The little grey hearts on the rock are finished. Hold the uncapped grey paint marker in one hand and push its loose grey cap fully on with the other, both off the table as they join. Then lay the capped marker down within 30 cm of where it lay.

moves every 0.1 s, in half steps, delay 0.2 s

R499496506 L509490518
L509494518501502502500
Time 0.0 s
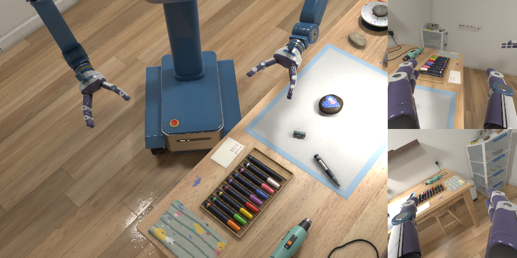C556 R407757447550525417415533459126t500425646i512574647m488574647e357672536 L540758466441514421419493559126t500575645i512426647m488426647e598706580

L508490519
hold
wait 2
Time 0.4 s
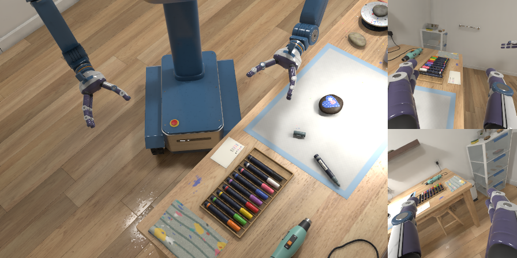C556 R407757447550525417415533459126t500425646i512574647m488574647e357672536 L539758465440514421420492559126t500575645i512426647m488426647e597703577

hold
hold
hold
hold
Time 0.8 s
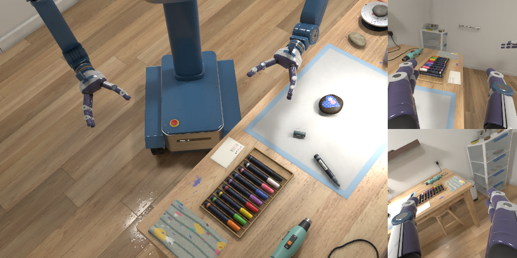C556 R407757447550525417415533459126t500425646i512574647m488574647e357672536 L540758465440513421420492559126t500575645i512426647m488426647e597703577

hold
hold
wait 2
R496498505
hold
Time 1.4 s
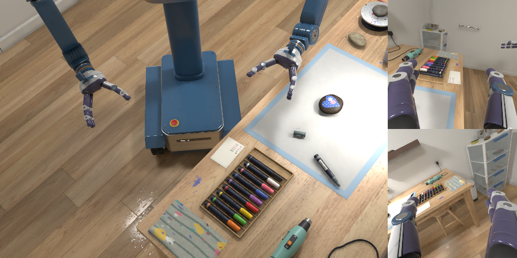C556 R407757447550525417415533459126t500425646i512574647m488574647e357672536 L540758465440513421420492559126t500575645i512426647m488426647e597703577

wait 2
R496498505t500501500i500499500m500499500 L510490519501500497500t500499500i500501500m500501500
R505496504504500499500t500512500i500488500m500488500 L516492513498500487500t500488500i500512500m500512500
R513492501509498496500 L523492506495500474500i500512500m500512500
R523488499516496495500t500511499i500489499m500489499 L533494495493502457500t500489500i500511500m500511500
R532486498520496494500t500507499i500490499m500490499 L539498486491504443500t500493499i500511499m500511499
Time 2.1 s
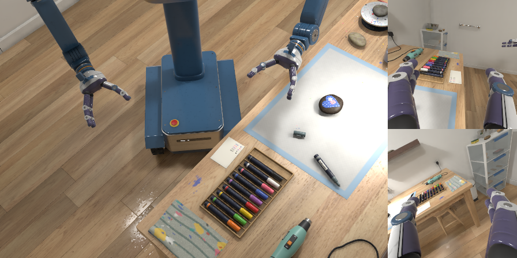C556 R407757447550526417415534459125t500428646i512570647m488570647e358671536 L540759465441515421420496559126t500572646i512429647m488429647e597702577

R537484497522496493500t500506500i500489500m500489500 L541498482491506439500t500494500i500511500m500511500
R538484496522496493500t500506500i500488500m500488500 L540500481491508439500t500494500i500511500m500511500
R538486496523496495500t500506500i500488499m500488499 L538500477492512441500t500494500i500512499m500512499
R538486496523498495500t500507500i500488494m500488494 L538500475494514440500t500493500i500512495m500512495
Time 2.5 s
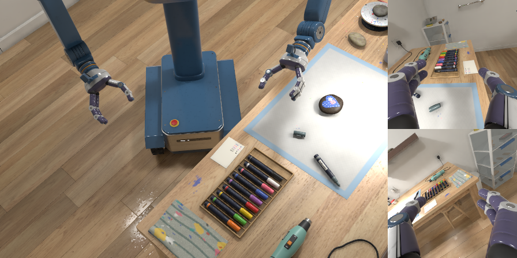C556 R415755446554534423418544462097t500441645i512555646m488555646e367665535 L546760458447531421426529561097t500559646i512445647m488445647e594694572

R537484495523498495500t500508500i500488489m500488489 L537502473495516438500t500492500i500512490m500512490
R537484497521496496500t500509500i500487486m500487486 L536502474496516443500t500491500i500513486m500513486
R538484496521498496500t500509496i500489489m500489489 L536502474499520443500t500491497i500511489m500511489
R538486496523498495500t500509492i500489494m500489494 L535502472499522443500t500491493i500511493m500511493
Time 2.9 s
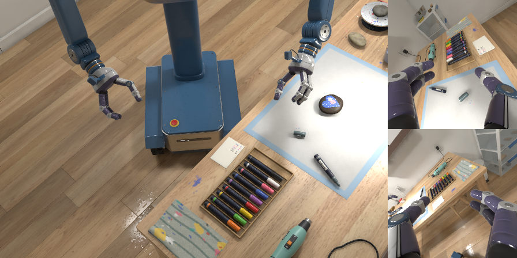C556 R423752444557544431421553468073t500449646i512539641m488539641e380658533 L553762451457549424454561565074t500552646i512460642m488460642e587682562

R540486495523498495500t500509489i500492498m500492498 L535504470500524442500t500491489i500509497m500509497
R538486496523498495500t500512487 L535504470503526443500t500488486i500506499m500506499
R539486498524500496500t500511491 L535502470505528446500t500489490
R541484497524500496500t500508495 L535502470505530446500t500491494
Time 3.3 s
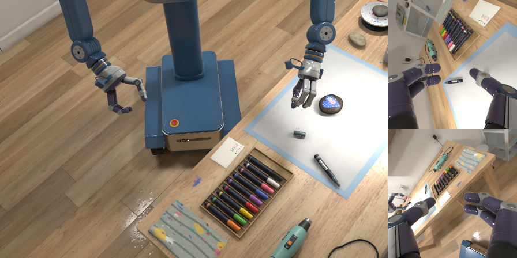C556 R432750443560553441424560477048t500461639i512526631m488526631e391654533 L560764443468563430495573568049t500539639i512474631m488474631e577674551

R541484497524500496500t500506499 L533504471506532448500t500494498
R541486497524500496500t500499502 L533504471509532448500t500498501
R540486495522500497500t500504500 L533504471510534450500t500497500
R540486495522500497500 L533504471513536451500
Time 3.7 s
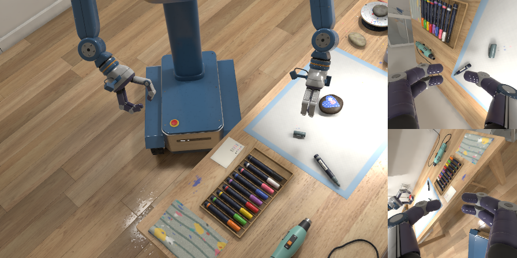C556 R441747442562562451425565488034t500472629i512523631m488523631e402653533 L567766435480576438539564566034t500527629i512477630m488477630e567672541

R541486497522500497500 L532506472515536454500
R541486497522500497500 L532504472516536456500t500499500
R532488498519502500500 L525504479513530465500
R524490501514502500500 L518502488510522475500
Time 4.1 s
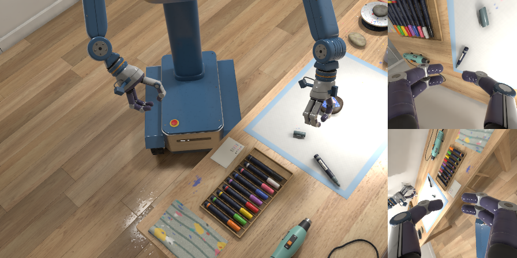C556 R450744440562569462426567499031t500476630i512523631m488523631e411654532 L574768428494586450575537555031t500525629i512477630m488477630e558677530

R512494504 L510498501506512487500
hold
L502496511
hold
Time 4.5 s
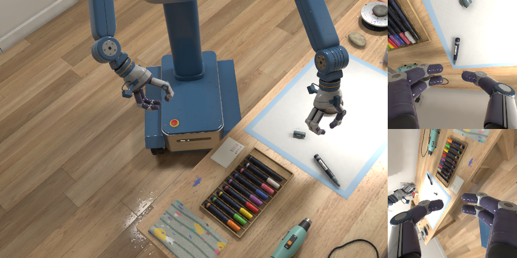C556 R455743439562573469425566507030t500476630i512523631m488523631e415656531 L578769423502591458589517542031t500525629i512477630m488477630e553683524

hold
hold
R502496506
R503496508 L505496511
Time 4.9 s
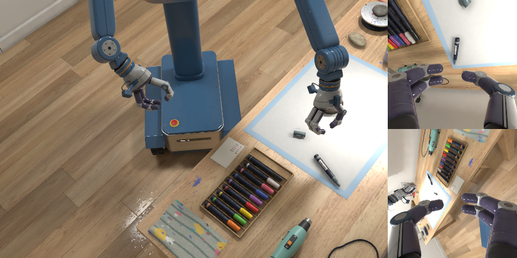C556 R455743439562572469426567507030t500476630i512523631m488523631e415656531 L578769423502591458589517542031t500525629i512477630m488477630e553683524

hold
hold
hold
hold
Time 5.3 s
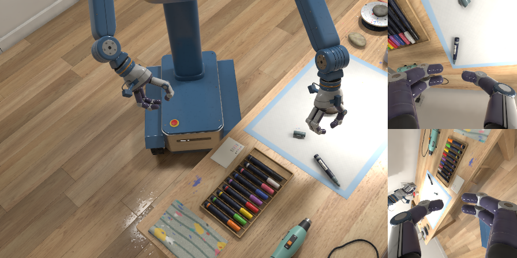C556 R455743440562572469426567507030t500476630i512523631m488523631e415656531 L579769423502590457589517542031t500525629i512477630m488477630e553684524

R501506504e494544466 L499506510e485558474
R502520506e494558466 L500520512e485574474
R502536506e495572467 L501536509e485588474
R502548503e496580464 L503548508e486596471
R501550504e495580463 L503550508e486598471
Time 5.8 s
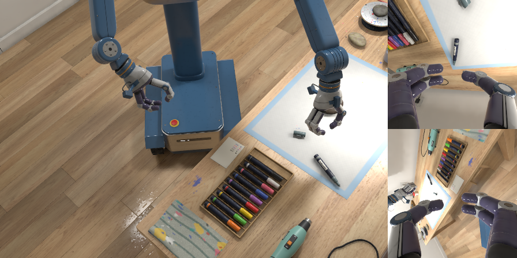C556 R455745440562572469426567507030t500476630i512523631m488523631e415658531 L578771424502590457589517542031t500525629i512477630m488477630e553686524

R501542504e494576466 L501542509e485592474
R502540506e495576467 L501538509e486590476
R502536506e495574467 L501534509e486588476
R501534504e495572470 L501532509e486586476
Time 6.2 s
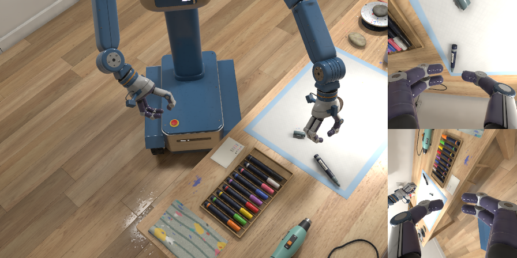C556 R455756439562572469426567507030t500476630i512523631m488523631e415667530 L579782423502591458589517542031t500525629i512477630m488477630e553696523

R501536504e495574470 L501536509e487588477
R501534504e495574470 L501534509e487588477
R501522504e495566474 L501522509e486580478
R502508506
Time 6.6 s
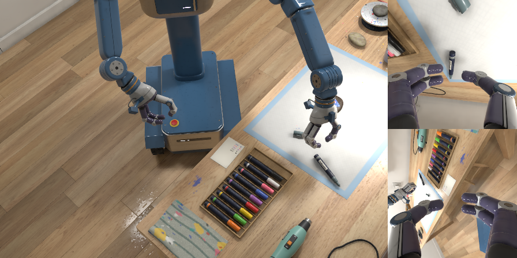C556 R455764439562572469426567507030t500476630i512523631m488523631e415676530 L579790423503590457589517542031t500525629i512477630m488477630e553705523

hold
hold
hold
hold
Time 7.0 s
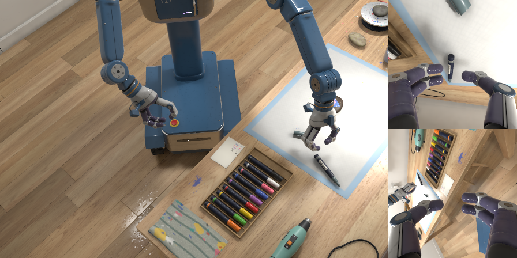C556 R455767439562572469426567507030t500476630i512523631m488523631e415680531 L579793423503590457589517542031t500525629i512477630m488477630e553709524

L498524497497500499500
L497546485
L496548483
L496536491
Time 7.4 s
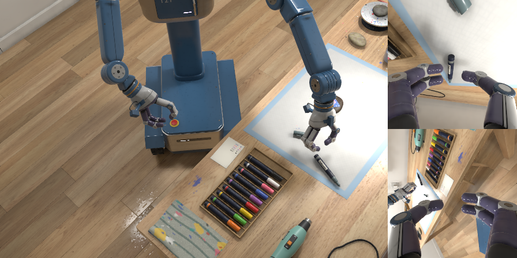C556 R455767440562572469426567507030t500476630i512523631m488523631e415680531 L578795422503590457589518542031t500525629i512477630m488477630e552710523

L497526499
L498518504
L497510509498500501500
hold
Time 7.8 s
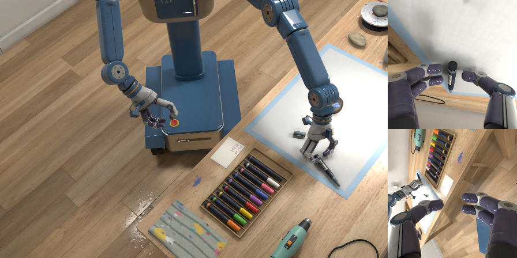C556 R455767439562572469426567507030t500476630i512523631m488523631e416680531 L578804417502590457589518542031t500525629i512477630m488477630e550722518

hold
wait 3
Lt500499501
Lt500495501i500505500m500505500
hold
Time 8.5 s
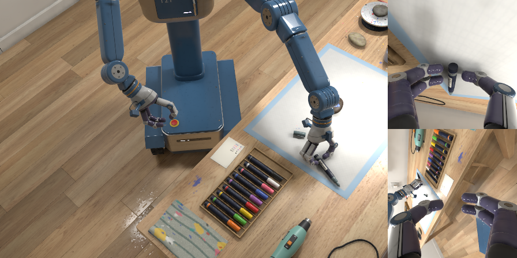C556 R455767440562572469426567507030t500476630i512523631m488523631e415680531 L578806416502590456589518541031t500524629i512477630m488477630e550725517

L497500517t500496500i500505500m500505500
Lt500497500i500505500m500505500
Li500505500m500505500
Lt500497500i500505500m500505500
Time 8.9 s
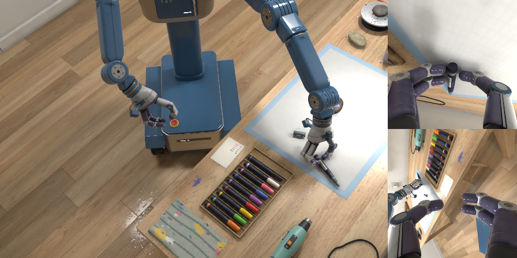C556 R455767440562572469426567507030t500476630i512523631m488523631e415680531 L578806416502590456589518541021t500520630i512482630m488482630e550725517

Lt500497500i500505500m500505500
Lt500496500i500505500m500505500
Lt500496500i500505500m500505500
Lt500499499i500501499m500501499
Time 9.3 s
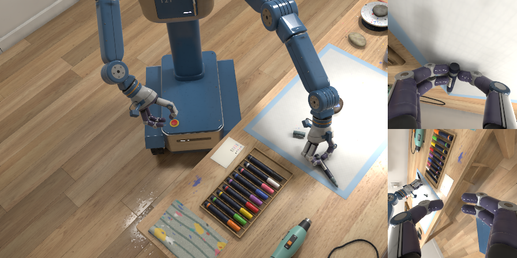C556 R455767440562572469426567507030t500476630i512523631m488523631e415680531 L578806416502590456589518541013t500517630i512487631m488487631e550725517

Lt500496497i500504498m500504498
Lt500493496i500506497m500506497
R501498504
hold
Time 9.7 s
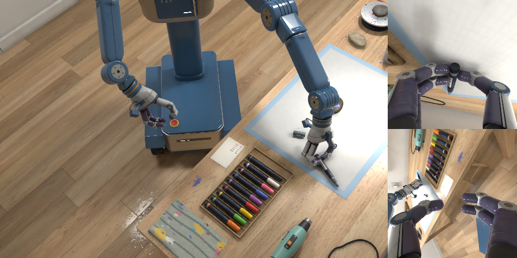C556 R455767440562572469426567507030t500476630i512523631m488523631e415680531 L578806416502590456589518541011t500516629i512488631m488488631e550725517

hold
L498500516
hold
hold
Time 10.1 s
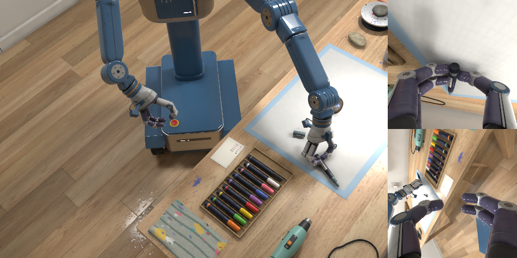C556 R455767440562572469426567507030t500476630i512523631m488523631e415680531 L578806416502590456589519541011t500516629i512488631m488488631e550725517

L496498519
hold
hold
hold
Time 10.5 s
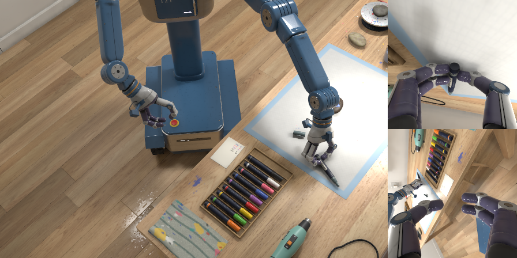C556 R455767440562572469426567507030t500476630i512523631m488523631e415680531 L578806416502590456589519541011t500516629i512488631m488488631e550726517

L500498522
L502498528499498498500
L503496537502486499500
L504496543503472501500
L505496544503466501500
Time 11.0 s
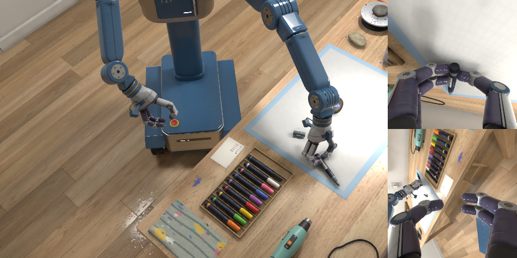C556 R455767439562572469426567507030t500476630i512523631m488523631e415680531 L578806417502590456589518542011t500516629i512488631m488488631e550723518

L508494545504464499500
L509496547504464499500
L508496548503462501500
L508496548500462500500
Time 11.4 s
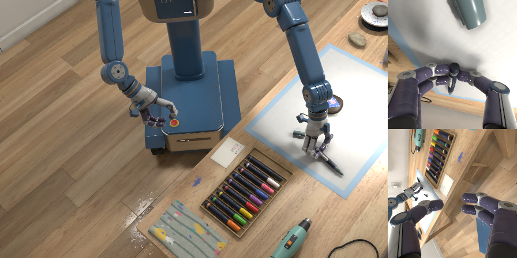C556 R455767440562572469426567507030t500476630i512523631m488523631e415680531 L579806425511591459578518561011t500516629i512488631m488488631e551713521

L508498548501462497500
L508498545501462497500
L507498543499464498500
L506500539498466497500
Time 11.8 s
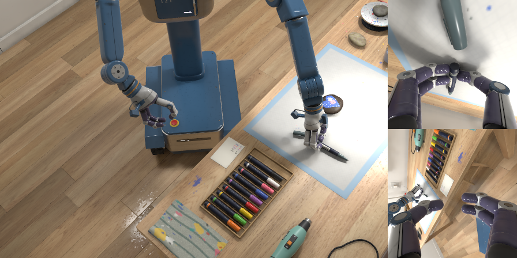C556 R455767440562572469426567507030t500476630i512523631m488523631e415680531 L581806434521591464558518579011t500516629i512488631m488488631e552706524

L504500536498468497500
L503500529499476498500
L503500522499488498500
L504500517
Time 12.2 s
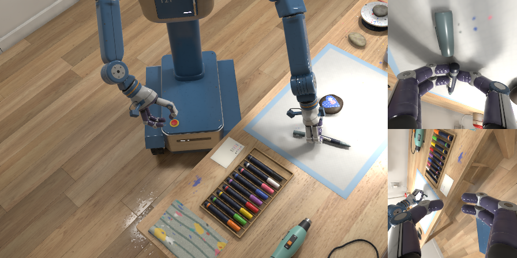C556 R455767440562572469426567507030t500476630i512523631m488523631e415680531 L582806441531590469537518591011t500516629i512488631m488488631e551702526

L503500512500498500500
hold
hold
Lt500495497i500504497m500505497
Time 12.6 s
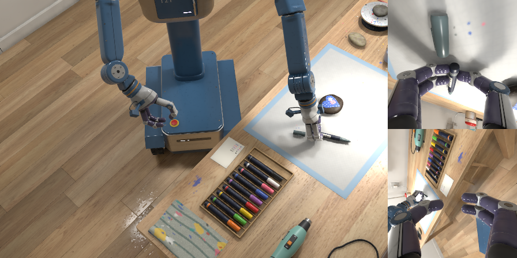C556 R455767440562572469426567507030t500476630i512523631m488523631e415680531 L582806443533590470533519593011t500516629i512488631m488488631e551701526

Lt500500499i500498498m500498498
Lt500507501i500491499m500491499
Lt500508501i500489500m500489500
Lt500509501m500490501
Lt500508501m500495500
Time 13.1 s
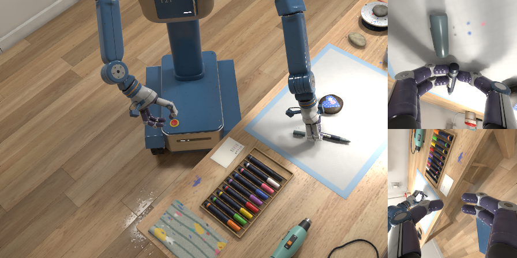C556 R455767440562572469426567507030t500476630i512523631m488523631e415680531 L582806443533590470533519593014t500517629i512486630m488486630e551702526

hold
Lt500505501
hold
Lt500503502
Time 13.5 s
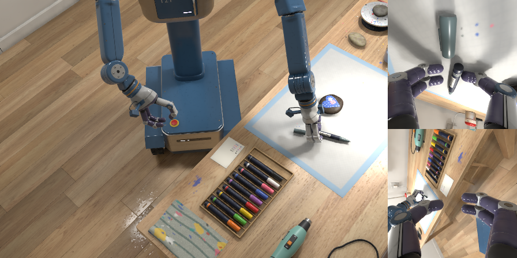C556 R455767440562572469426567507030t500476630i512523631m488523631e415680531 L582806442533590470533519593030t500524628i512477631m488477630e551702526

L504488507501500502500
L511468505503500505500
L521454503509502511500t500500501
L530452502514506517500t500497500
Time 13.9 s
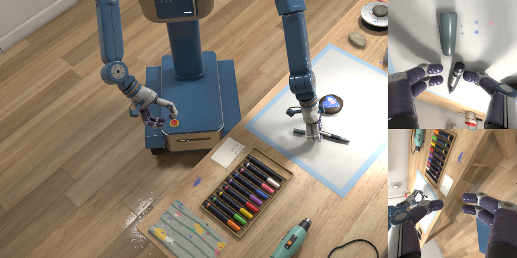C556 R455767439562572469426567507030t500476630i512523631m488523631e415680531 L583804442532590471533518593033t500527630i512477631m488477630e552701526

L539460498514508522500t500497499
L548470497513506520500
L539480501510506515500
L515490505504504507500
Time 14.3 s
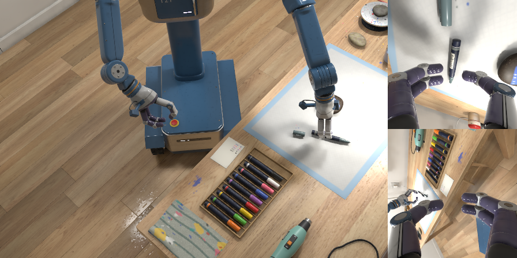C556 R455767440562572469426567507030t500476630i512523631m488523631e415680531 L590796441518596479534514593031t500525630i512477631m488477630e556703528

hold
hold
hold
L500498512500498500500
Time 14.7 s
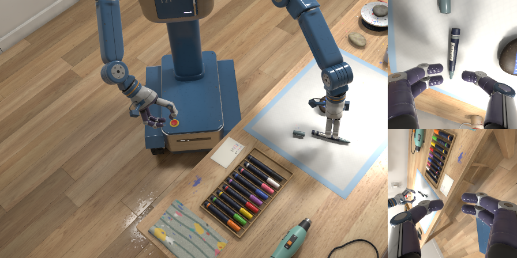C556 R455767440562572469426567507030t500476630i512523631m488523631e415680531 L593794440512598482536513592031t500525629i512477631m488477630e557709526

L502500511
L503518508500502500500
L503538505500504500500
L504538502499504498500
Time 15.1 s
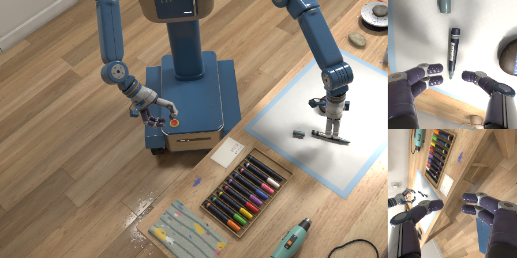C556 R455767440562572469426567507030t500476630i512523631m488523631e415680531 L593795440512598482536513592031t500525629i512477631m488477630e557709526

L502530503499502498500
L502524506
L501520509500500500500
L500510512
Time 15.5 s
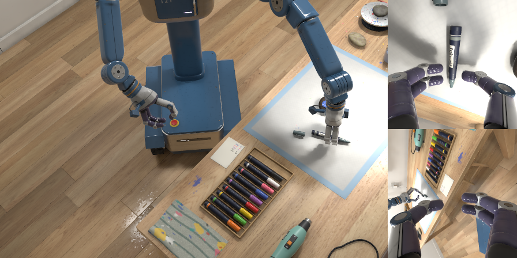C556 R455767439562572469426567507030t500476630i512523631m488523631e415680531 L594803438512598481539513591031t500525629i512477631m488477630e557716523

hold
L499496513
hold
hold
